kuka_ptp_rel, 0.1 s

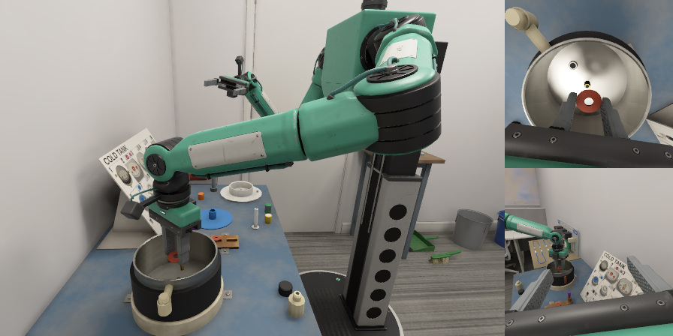R joints 17 15 -10 126 -110 62 -40, 537 -55 431, 44 89 -8, 88 -42 21, 110. L joints 57 60 -76 83 -104 73 71, 593 464 115, 0 -1 -100, 74 -67 1, 36. Torso joints 814. Base. Camera 466 941 471, -5 -95 -32, -100 4 4

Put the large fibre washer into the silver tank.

R: PTP_REL {A1 0.04, A2 -0.02, A3 -0.02, A4 -0.08, A5 0.00, A6 0.00, A7 -0.01}
L: PTP_REL {A1 -0.10, A2 -0.11, A3 -0.02, A4 -0.26, A5 0.00, A6 -0.13, A7 -0.15}
L: GRIP(31.0)
